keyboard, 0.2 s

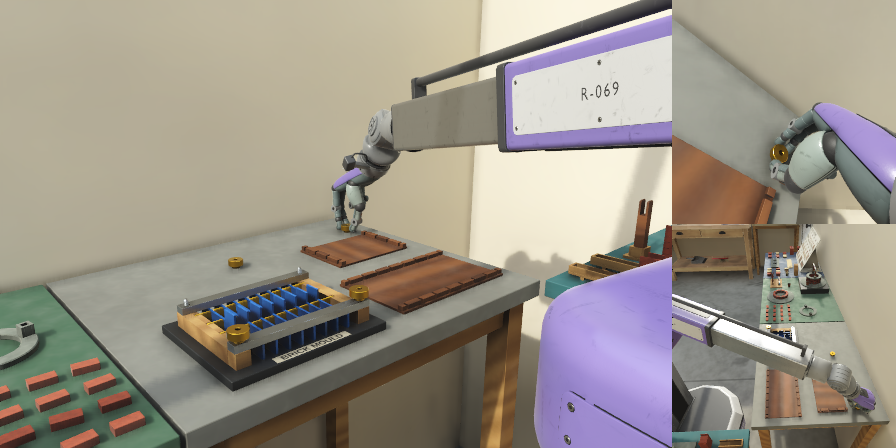R 21 324 1144, 0 100 0, -59 0 81, 18, tips 15 32 121, 23 66 123, 6 64 122, -8 29 71, -17 30 62. Base. Camera 337, 0 27 96, 100 1 0

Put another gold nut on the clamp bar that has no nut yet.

> r9 x15 thumb 0 1 0 index 0 -1 0 middle 0 -2 -1 ring 0 -1 -2 little 0 0 -1
